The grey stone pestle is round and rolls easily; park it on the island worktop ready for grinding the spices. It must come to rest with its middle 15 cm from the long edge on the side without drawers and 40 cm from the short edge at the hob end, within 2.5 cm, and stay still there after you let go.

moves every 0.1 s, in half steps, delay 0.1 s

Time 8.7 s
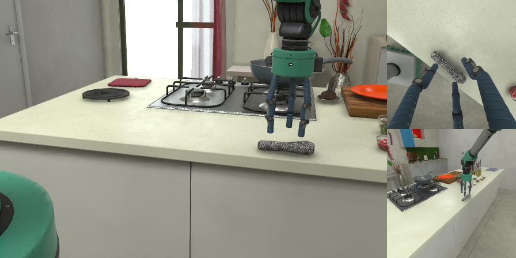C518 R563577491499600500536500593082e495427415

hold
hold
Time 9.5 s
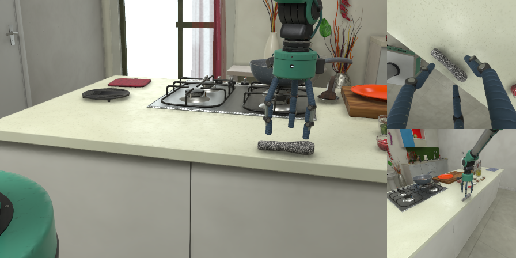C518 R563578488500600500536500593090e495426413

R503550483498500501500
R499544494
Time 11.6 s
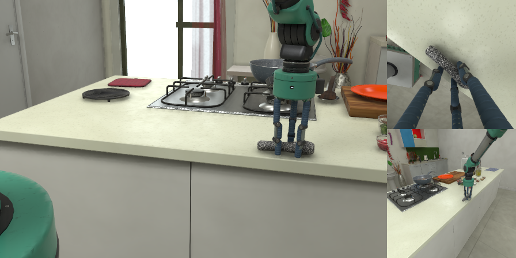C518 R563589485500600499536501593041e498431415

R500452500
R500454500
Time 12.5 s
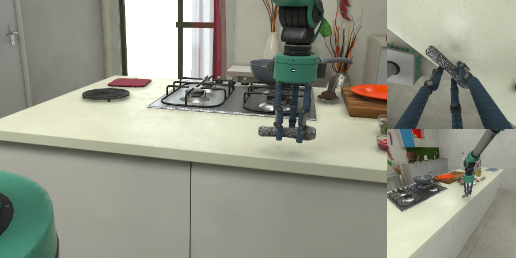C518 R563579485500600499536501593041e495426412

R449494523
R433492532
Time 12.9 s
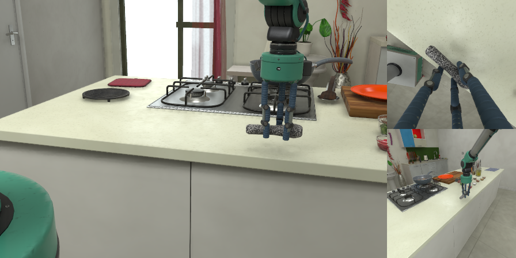C518 R554579490500600499536501593041e490424414

R404492544501500502500
R404492546
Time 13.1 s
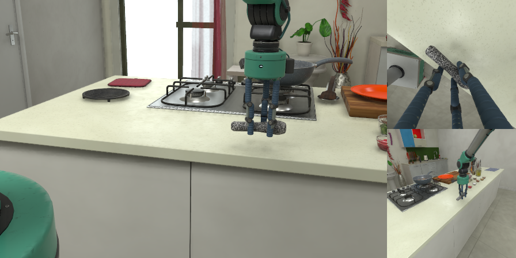C518 R544578495501600499536501593041e485423416

R403494547
R403494547
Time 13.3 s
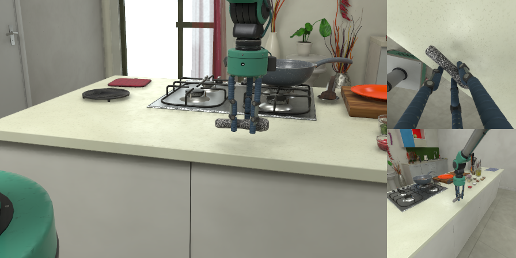C518 R534578500500600499536501593041e480422418

R403494547
R403496547
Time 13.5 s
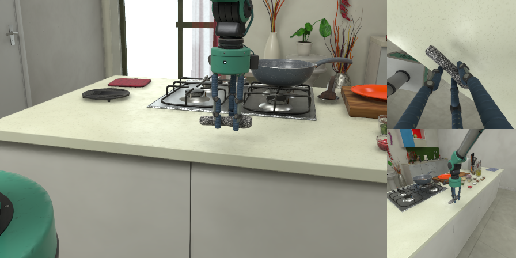C518 R524578505501600499536501593041e475421421

R404496544
R404496544
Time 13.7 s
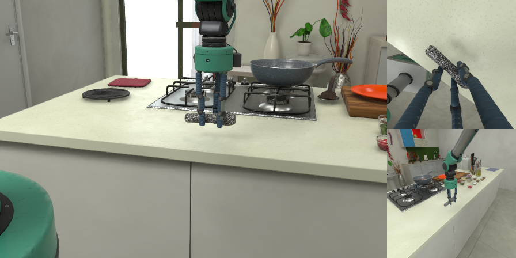C518 R513577510501600499536501593041e469421423

R403496547
R403496547
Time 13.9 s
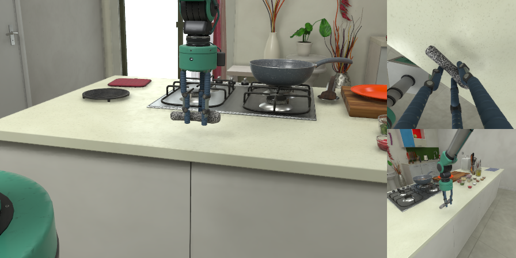C518 R503577514500600499536501593041e464421425

R404498546
R404498546
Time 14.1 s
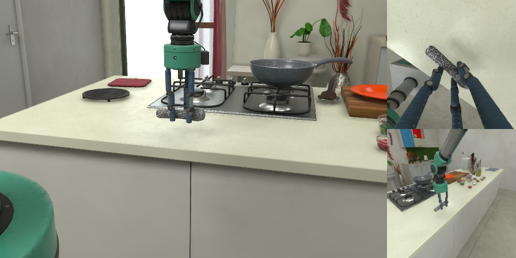C518 R493577520501600499536501593041e459421428

R403500547
R403498547
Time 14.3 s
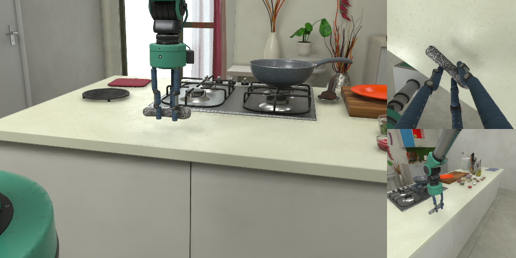C518 R483577525500600499536501593041e455422431

R404500546
R404504544
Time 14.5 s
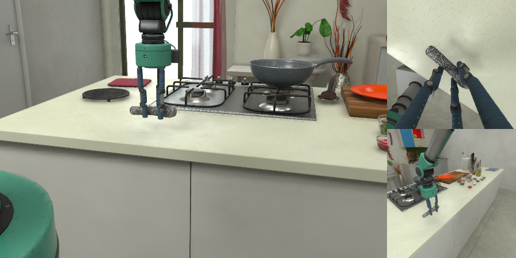C518 R472578530500600499536501593041e449423433

R406508545
R410514543
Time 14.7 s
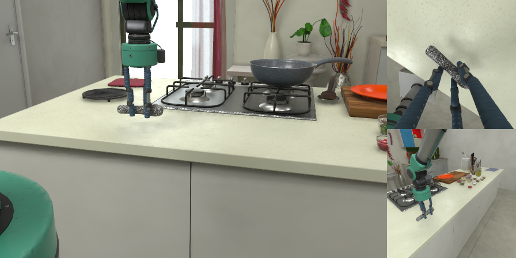C518 R462578535500600499536501593041e445425436

R426528535
R446534525
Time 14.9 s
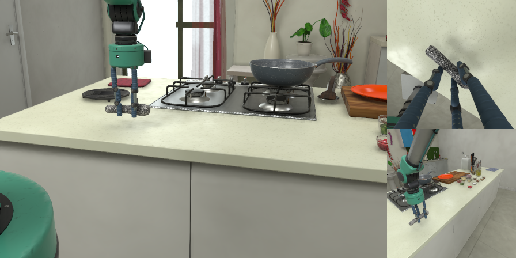C518 R452580539500600499536501593041e440428440

R471534513
R489528505
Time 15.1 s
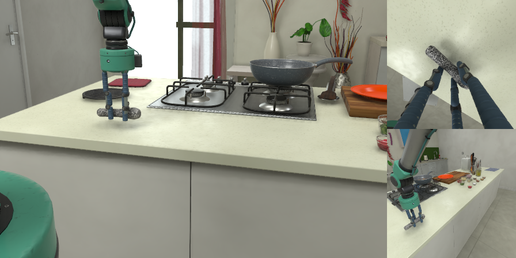C518 R446584542500600499536501593041e437431443

R500522500
R502512499
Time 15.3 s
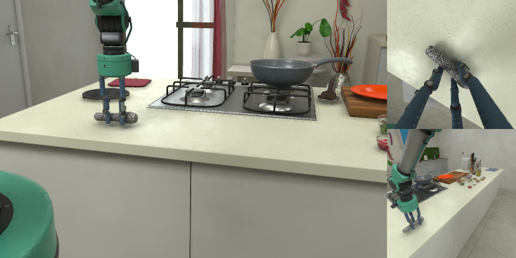C518 R444588543500600499536501593041e436434444

hold
R501500497
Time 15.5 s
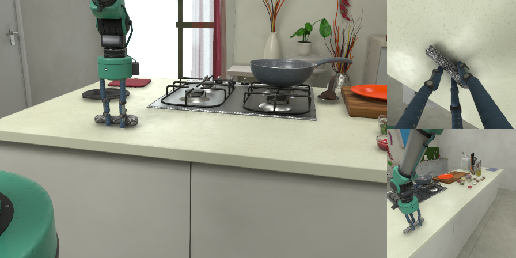C518 R444589543500600499536501593041e437434445

hold
hold
R500502500500500500540
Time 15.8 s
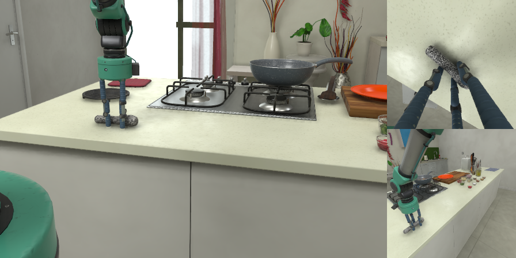C518 R445589543500600500536500593041e437434445

R500502500500500500540
R500502500500500500540
R500502500500500500540
R500502500500500500540
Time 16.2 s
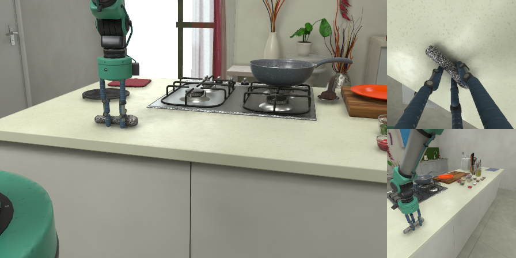C518 R445589543500600500536500593042e437434445

R500502500500500500531
hold
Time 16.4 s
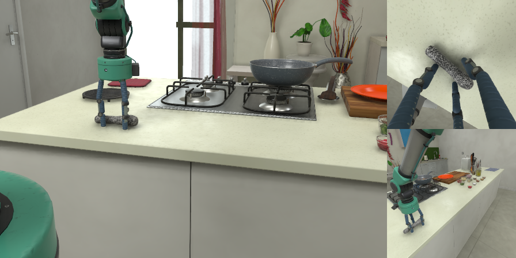C518 R444590543500600500536500593082e437435445

hold
hold
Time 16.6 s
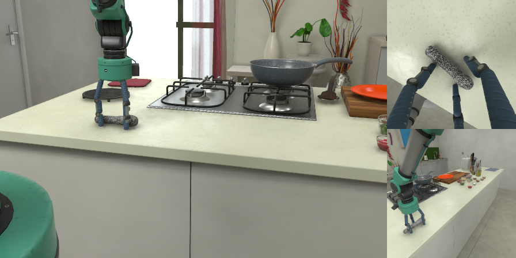C518 R444590543500600500536500593090e437435445

hold
R499494498
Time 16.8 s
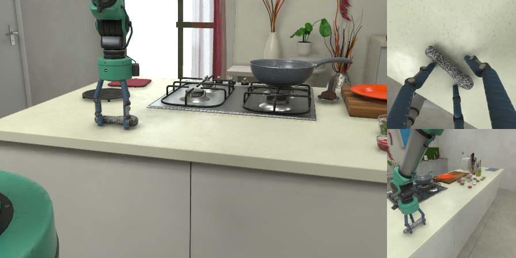C518 R444590543500600500536500593090e437435445

R499486498
R500472500
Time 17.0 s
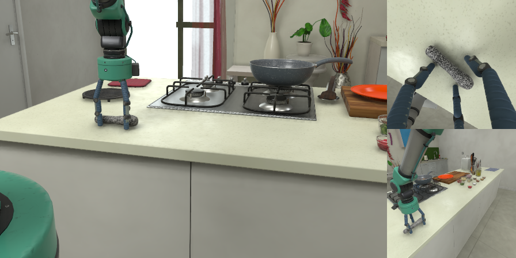C518 R444589543500600500536500593090e436434445

R500458500
R502442499
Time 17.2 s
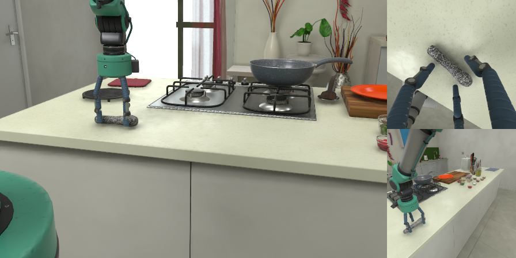C518 R444586543500600500536500593090e436433444

R502428499
R501424502
